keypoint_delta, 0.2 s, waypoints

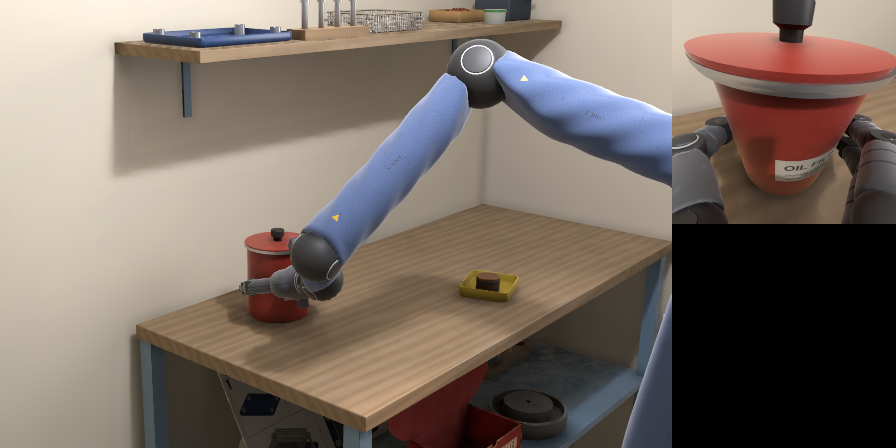R -112 641 1798, -35 34 87, 93 0 37, 120, tips 0 -70 177, 15 73 178, -15 73 178. Base. Camera 708, 0 27 96, 100 -1 0

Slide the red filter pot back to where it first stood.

R498501504512500505488499495t500504500i500496501m500496501 B500500500
